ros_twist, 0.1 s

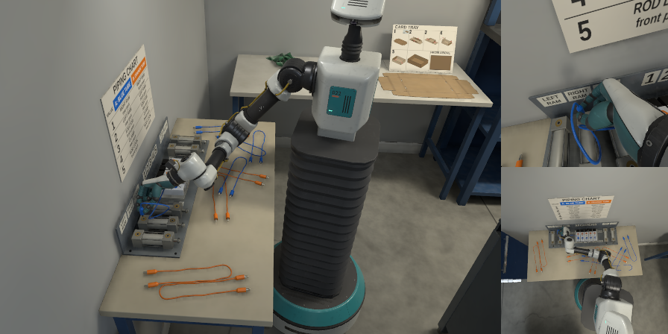R 486 -574 953, 73 -13 -67, -17 -99 0, 2, tips 16 35 124, 16 59 126, 6 45 62, -10 43 56, -22 42 51. Base. Camera 1273 35 1864, -76 -22 -61, -30 95 2

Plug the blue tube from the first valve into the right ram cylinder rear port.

twist: {linear: {x: 0.001, y: 0.000, z: -0.004}, angular: {x: 0.05, y: 0.01, z: 0.00}}
gripper: {position: 0.000}
thumb: {thumb_x: 0.000, thumb_y: 0.000, thumb_z: 0.000}
index: {index_x: 0.000, index_y: 0.000, index_z: 0.000}
middle: {middle_x: 0.000, middle_y: 0.000, middle_z: 0.000}
ring: {ring_x: 0.000, ring_y: 0.000, ring_z: 0.000}
little: {little_x: 0.000, little_y: 0.000, little_z: 0.000}
cmd_vel: {linear: {x: 0.000, y: 0.000}, angular: {z: 0.00}}
